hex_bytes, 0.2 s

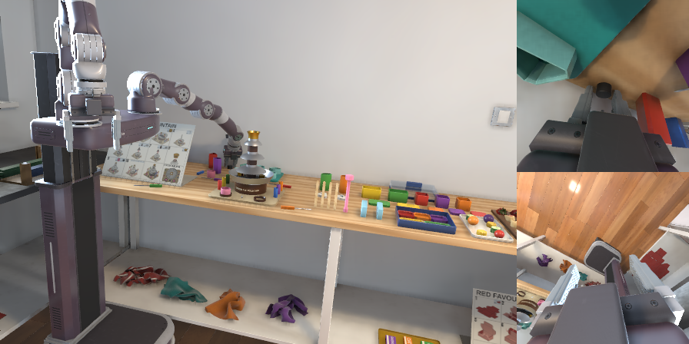R -388 200 934, 0 100 0, -87 0 -49, 94. L -125 514 2090, -14 87 48, -97 -1 -26, 37. Base. Camera 1337, 1 25 97, 100 -6 0

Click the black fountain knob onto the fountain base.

80080080080080080000081A8038288008008009AA800800800
